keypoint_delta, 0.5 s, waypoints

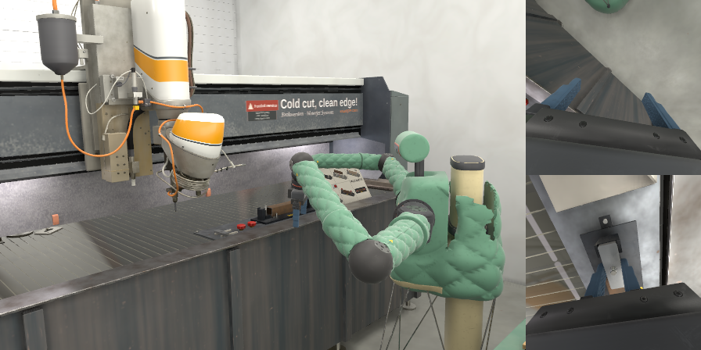R 222 532 2552, 0 100 0, 68 0 -73, 27. L 125 419 1642, -4 98 20, -31 18 -93, 110. Base. Camera 613, 0 15 99, 100 3 0

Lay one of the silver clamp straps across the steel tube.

R500500501484499517517499481 L500500500500500500500500500 B500500500
